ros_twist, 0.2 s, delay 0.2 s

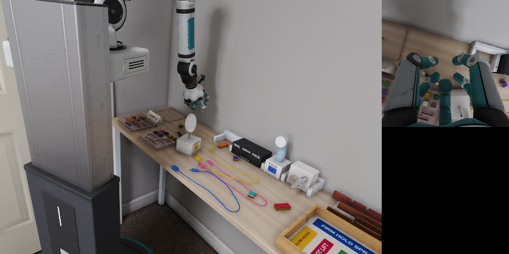R 580 -118 168, 49 -7 -87, -77 -51 -39, 40, tips 0 -36 147, 35 -11 147, 16 21 147, 12 -17 93, -20 -6 147. Base. Camera -567 -613 625, 83 38 -42, 45 -89 9

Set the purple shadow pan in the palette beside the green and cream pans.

twist: {linear: {x: -0.010, y: -0.160, z: 0.007}, angular: {x: -0.03, y: -0.14, z: 0.34}}
gripper: {position: 0.040}
thumb: {thumb_x: 0.000, thumb_y: 0.000, thumb_z: 0.000}
index: {index_x: 0.000, index_y: 0.000, index_z: 0.000}
middle: {middle_x: 0.000, middle_y: 0.000, middle_z: 0.000}
ring: {ring_x: 0.000, ring_y: 0.000, ring_z: 0.000}
little: {little_x: 0.000, little_y: 0.000, little_z: 0.000}
cmd_vel: {linear: {x: 0.000, y: 0.000}, angular: {z: 0.00}}
